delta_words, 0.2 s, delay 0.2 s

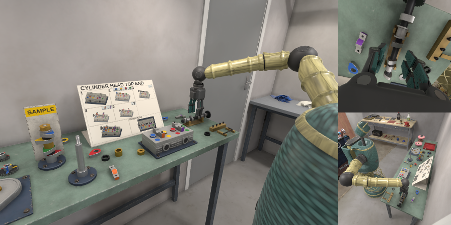R 181 376 1047, -1 100 0, 62 1 -79, 50. Base. Camera 456, 2 35 94, 100 -5 0

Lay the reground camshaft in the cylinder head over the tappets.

R left 1 down 10 near 2 tipaway 0 B500500500
